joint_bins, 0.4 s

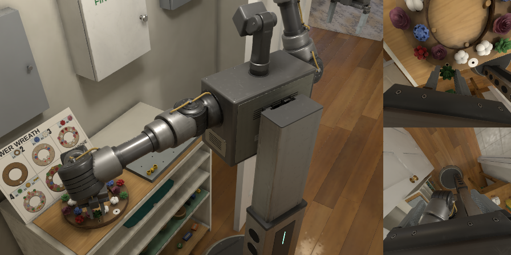R joints 158 -14 34 119 76 93 -161, 29 -372 1486, 2 11 -99, -100 -7 -3, 110. L joints 91 100 -120 115 -64 -12 88, 233 588 917, 0 0 -100, -25 -97 0, 33. Torso joints 840. Base. Camera -736 764 2031, 67 -42 -62, -55 -83 -3

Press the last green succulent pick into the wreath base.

128 128 128 128 128 128 128 255 125 125 123 125 137 127 126 1 128 128 128 128
